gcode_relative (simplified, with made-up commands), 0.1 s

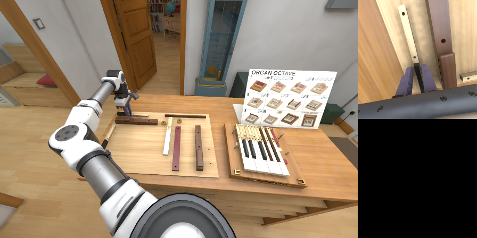R 797 342 936, 0 0 -100, -100 1 0, 20. Base. Camera 251 6 1458, 70 5 -71, 7 -100 0

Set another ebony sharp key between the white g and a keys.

G91 G1 X0.0 Y0.0 Z0.0 A0.0 B0.0 C0.0 S0.0
